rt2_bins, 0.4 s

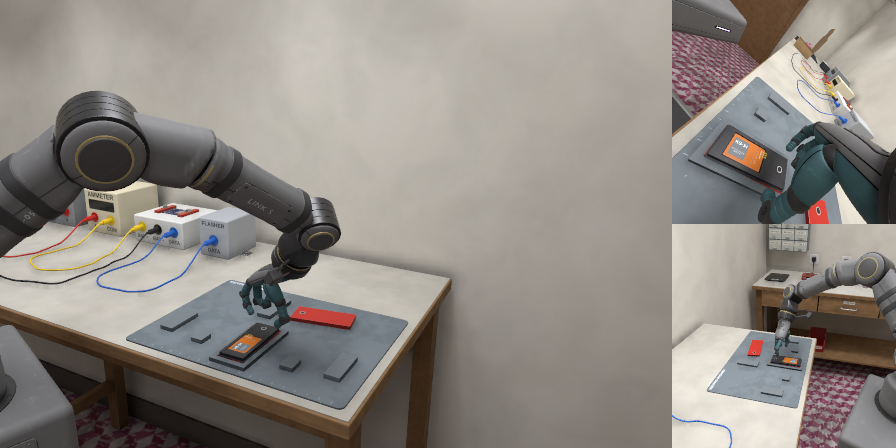R 490 -56 45, -1 0 -100, -8 100 0, 37, tips 13 6 95, 13 74 96, 5 36 62. Base. Camera 31 -692 447, 67 68 -28, 72 -70 2

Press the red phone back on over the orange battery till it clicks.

0 178 126 133 128 127 22 135 128 128 128 128 128 128 128 128 128 128 128 128
